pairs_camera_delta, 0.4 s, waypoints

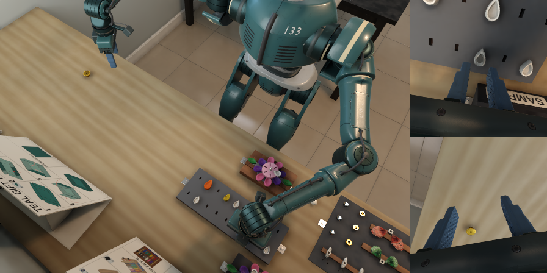R -335 -292 1090, -2 50 86, 7 86 -50, 62. L 117 297 879, -1 50 87, 81 51 -29, 25. Base. Camera 962, 1 -50 -87

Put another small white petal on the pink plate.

R: position x=+0 y=+0 z=+0 | L: position x=+1 y=+10 z=+20 rotation rx=-0.1 ry=+0.0 rz=-0.1 | base forward=+0 left=+0 turn_left=+0.0
